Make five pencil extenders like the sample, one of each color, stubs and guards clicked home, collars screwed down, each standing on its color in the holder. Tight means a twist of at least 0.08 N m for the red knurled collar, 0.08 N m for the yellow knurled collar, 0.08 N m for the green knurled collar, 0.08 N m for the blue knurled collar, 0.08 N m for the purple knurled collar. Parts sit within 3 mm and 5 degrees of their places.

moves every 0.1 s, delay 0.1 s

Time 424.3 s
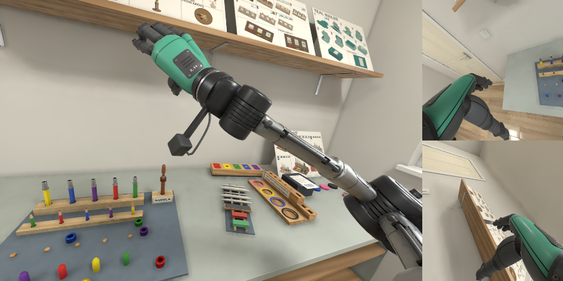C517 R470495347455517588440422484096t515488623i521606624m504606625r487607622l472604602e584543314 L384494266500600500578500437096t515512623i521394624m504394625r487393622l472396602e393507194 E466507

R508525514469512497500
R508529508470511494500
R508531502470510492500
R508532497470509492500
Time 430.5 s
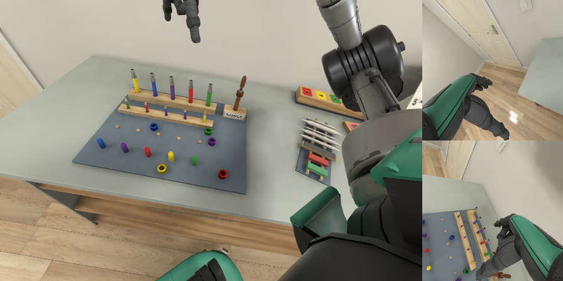C549 R486525341500600500448500585072t515488623i516604624m506545582r490540581l478540584e568528322 L384481273500600500575500434096t515512623i521394624m504394625r487393622l472396602e390494202 E468539

Rm500499495l500501489
R499501501t500501500i500498500r500501495l500501496
R490509509499498501500t500507501i500493501
R478520521499495502500t500512502i500488501
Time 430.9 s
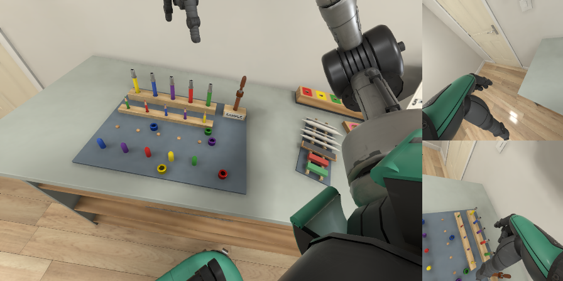C549 R485526341500600500447500585069t515489623i515601625m506544575r490540568l478539561e567529323 L384481273500600500575500434096t515512623i521394624m504394625r487393622l472396602e390494202 E468539

R470528528498493502500t500515501
R468530530498493502500t500513500
R468529529498493502500t500510500i500494499
R469529528499494503500t500511500i500491500
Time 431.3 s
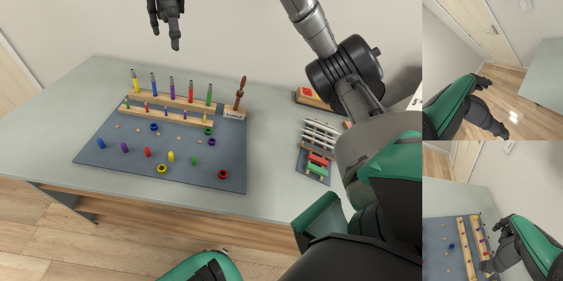C549 R473537353497600497439501580047t515505624i515590626m506544575r490540566l478539560e560534324 L384481273500600500575500434096t515512623i521394624m504394625r487393622l472396602e390494202 E468539

R469529528499494503500t500512500i500490500
R469529528499493503500t500510500i500489500
R469529529499493503500t500509500i500489500e477507501
R469530529499494503500t500508500i500488500
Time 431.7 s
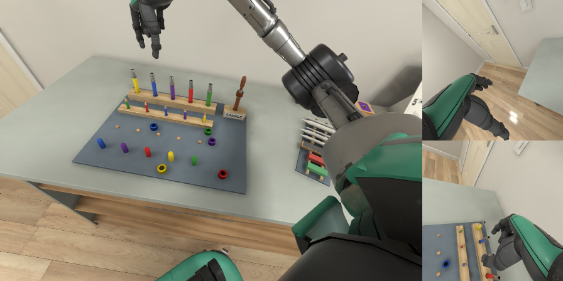C549 R460549365495600493432501573029t515517625i515578626m506544575r490540566l478539560e550539325 L384481273500600500575500434096t515512623i521394624m504394625r487393622l472396602e390494202 E468539

R470530529499494503500t500508500i500494500
R471531527499493503500t500503500i500495500
R475527523499493503500
R481523518499494503500t500503499i500493499m500500499r500500499l501500499
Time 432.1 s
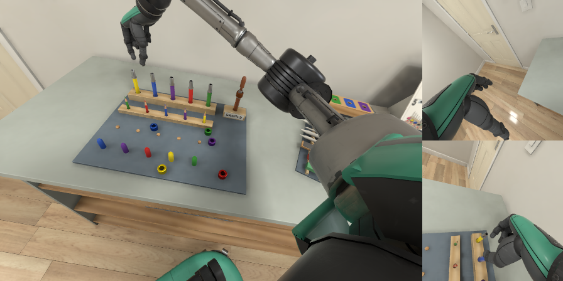C549 R447562376492599490425501566017t515525625i516569626m506543574r490540566l478539560e537541325 L384482273500600500575500434096t515512623i521394624m504394625r487393622l472396602e390495202 E468539

R489514511500496502500t500502500i500499500m500501500r500499500l501500500
Rm500501500
Ri499502500m500500501r500500501
hold
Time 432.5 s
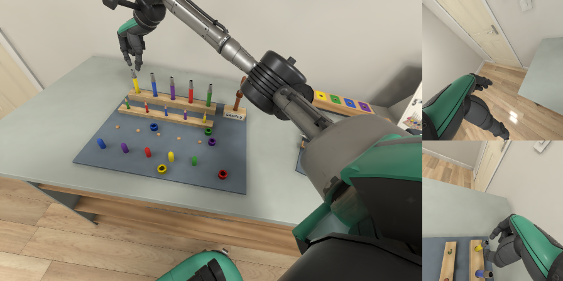C549 R443567380491599488422500562015t515526625i516567626m506544574r490540566l479539559e533542324 L384482273500600500575500434096t515512623i521394624m504394625r487393622l472396602e390494202 E468539

hold
hold
Re502496501
Re505490502
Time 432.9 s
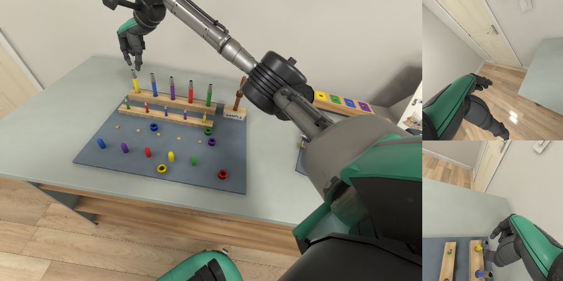C549 R443567380491599489422500562015t515526625i515567626m506544575r490540567l479539560e534541324 L384482273500600500575499434096t515512623i521394624m504394625r487393622l472396602e390494202 E468539

Re507484503
Re507482503
Re506482502
Re505482501
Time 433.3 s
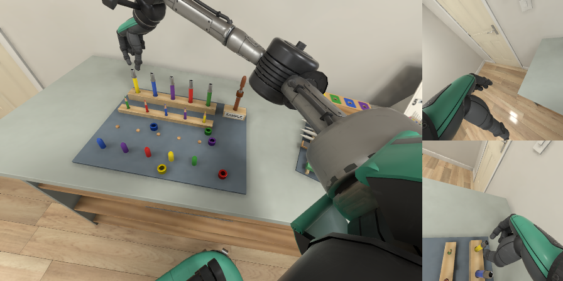C549 R443567380491599489422500563015t515526625i515567626m506544575r490540567l479539560e537534325 L384481273500600500575500434096t515512623i521394624m504394625r487393622l472396602e390494202 E468539

Re504481500
R501500500499500500500e503481499
R501500500e501482499
Re500487499
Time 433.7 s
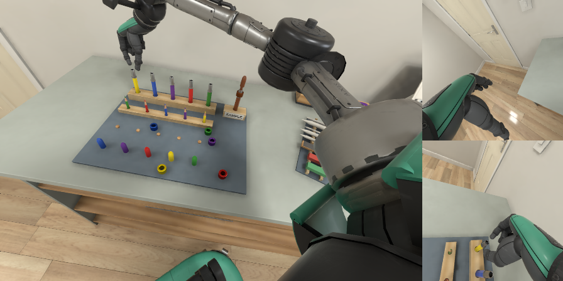C549 R443567380491599488422500562015t515526625i515567626m506544575r490540567l479539560e537526325 L384481273500600500575500434096t515512623i521394624m504394625r487393622l472396602e390494202 E468539

hold
hold
hold
R497507501500500501500
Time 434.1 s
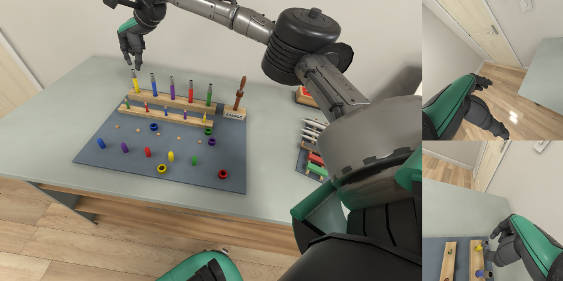C549 R443567380491599488422500562015t515526625i515567626m506544575r490540567l479539560e537525325 L384481273500600500575500434096t515512623i521394624m504394625r487393622l472396602e390494202 E468539

R495514502
R496518501
R498518500
R500519499500500501500
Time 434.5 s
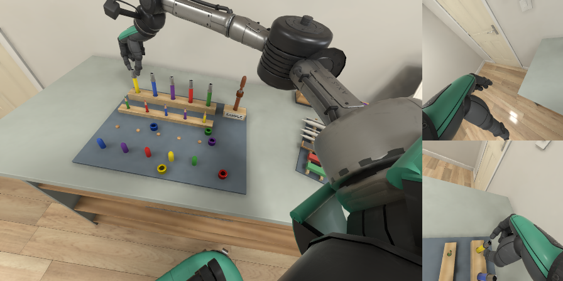C549 R442573381490599488422500563015t515526625i515567626m506544575r490540567l479539560e536528325 L384481273500600500575499434096t515512623i521394624m504394625r487393622l472396602e391494202 E468539

R500519499
R500515500
R500509500
hold
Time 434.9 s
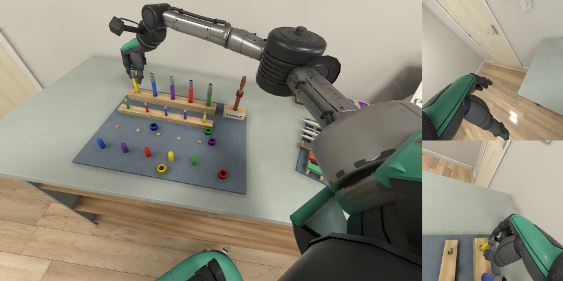C549 R441580381489599488422499563015t515526625i515567626m506544575r490540567l479539560e537532325 L384481273500600500575500434096t515512623i521394624m504394625r487393622l472396602e390494202 E468539

hold
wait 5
R500499500t500506500i501494500
hold
R500499500t500506500
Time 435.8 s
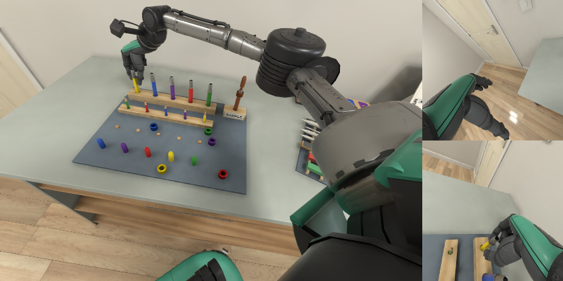C549 R441580381489599488422499563011t515529625i515565626m506544575r490540567l479539560e537532325 L384481273500600500575500434096t515512623i521394624m504394625r487393622l472396602e390494202 E468539

Rt500506500i500494500
Rt500505500i500495500
Rt499505500i500494500
Rt500503499i501496499m500500499r500500499
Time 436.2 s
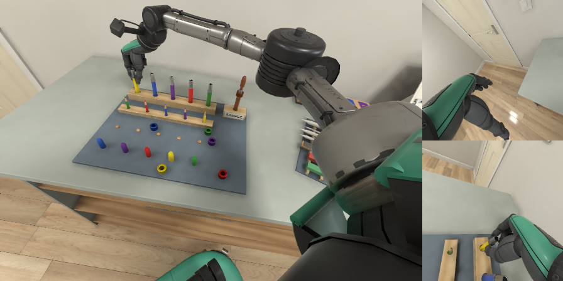C549 R441580381489599488422499563003t515534625i516559626m506544575r490540567l479539560e537532325 L384481273500600500575500434096t515512623i521394624m504394625r487393622l472396602e390494202 E468539

R500500500t500508497i501493497m500500498r500500498l500500498
Rt501511496i502489496m500500497r500500497
Rm500500497r500500497l501500497
Rt502511497m500500497r500500497
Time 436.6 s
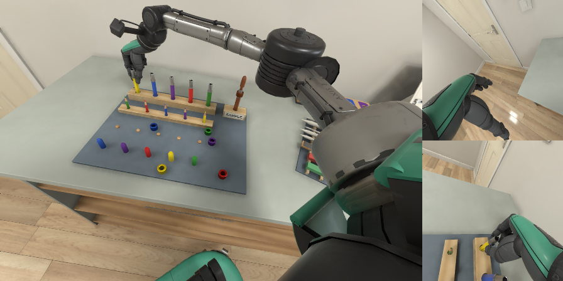C549 R441580381489599488422499563001t515535624i516558626m506544573r490540564l479539558e536532325 L384481273500600500575500434096t515512623i521394624m504394625r487393622l472396602e390494202 E468539

Rt501511497m500500497r500500497l501501497
Rm500500497r500500497
hold
Rm500500497r500500497l500500498
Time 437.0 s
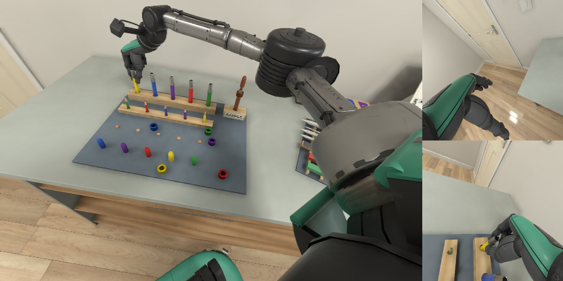C549 R441580381489599488422499563001t515535625i516558626m506544569r490540561l479540555e536532325 L384481273500600500575500434096t515512623i521394624m504394625r487393622l472396602e390494202 E468539

hold
hold
R500496500m500500497r500501498l500501498
R500489500
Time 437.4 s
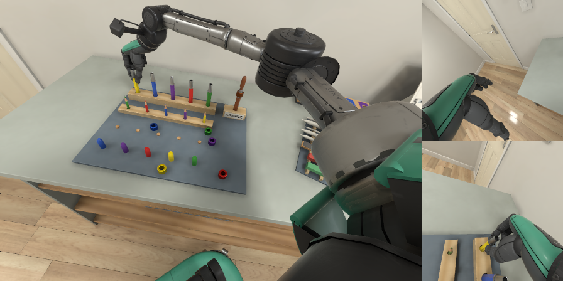C549 R441580381489599488422499563001t515535625i516558626m506544566r490540558l479540553e536532325 L384481273500600500575500434096t515512623i521394624m504394625r487393622l472396602e390494202 E468539

R501469500500502500500e501484499
R504452500500504500500t502511496m500501498r500501499l500501499e503475499
R512443501500506500500e509474499
R522447502500507500500e517476499
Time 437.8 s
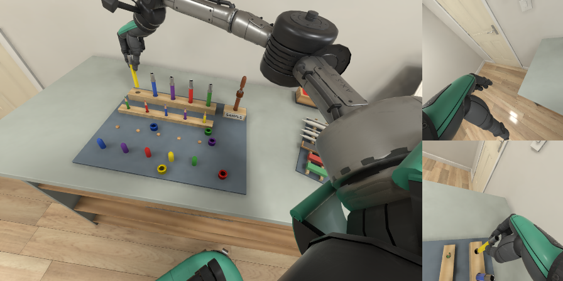C549 R444563381489599488425499566002t515535624i516558626m506545563r490541557l478542551e538523325 L384482273500600500575499434096t515512623i521394624m504394625r487393622l472396602e391494202 E468539

R530450503500508500500t501510497r499501499e525478498
R537456504500508500500e528481498
R542462504500508499500e530484497
R546464504500508500500e534486496
